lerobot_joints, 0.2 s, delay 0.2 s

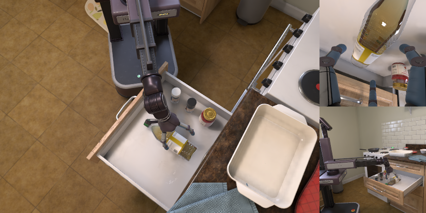R joints -1 99 99 19 -71 -138, 766 87 718, 32 32 -89, -71 71 0, 134, tips 0 -75 147, 65 38 146, -65 38 147. Torso joints 458. Camera 995 -26 1748, -34 6 -94, 16 99 0
{"j1.pos": -0.8, "j2.pos": 99.1, "j3.pos": 99.1, "j4.pos": 19.3, "j5.pos": -71.4, "j6.pos": -137.5, "grip.pos": 95, "thumb_x.pos": 0.0, "thumb_y.pos": -75.0, "thumb_z.pos": 146.7, "index_x.pos": 65.4, "index_y.pos": 37.9, "index_z.pos": 146.4, "middle_x.pos": -64.8, "middle_y.pos": 37.6, "middle_z.pos": 146.6, "t1.pos": 457.8}

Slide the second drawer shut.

{"j1.pos": -0.9, "j2.pos": 99.3, "j3.pos": 99.3, "j4.pos": 19.2, "j5.pos": -71.4, "j6.pos": -137.5, "grip.pos": 94, "thumb_x.pos": 0.0, "thumb_y.pos": -75.7, "thumb_z.pos": 146.6, "index_x.pos": 65.4, "index_y.pos": 37.7, "index_z.pos": 146.4, "middle_x.pos": -64.4, "middle_y.pos": 36.9, "middle_z.pos": 145.9, "t1.pos": 505.6}
